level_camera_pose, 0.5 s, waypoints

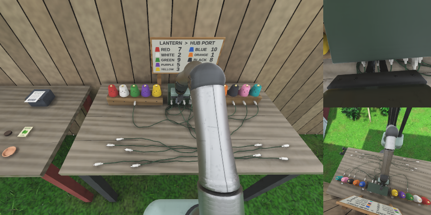R 111 648 690, -1 97 26, 100 1 1, 11. Base. Head 0 46. Camera 704, 0 72 70, 100 0 0
R528662422499597526600501501011 B500500500 E500500

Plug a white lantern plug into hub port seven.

R528662422499597525600501501022
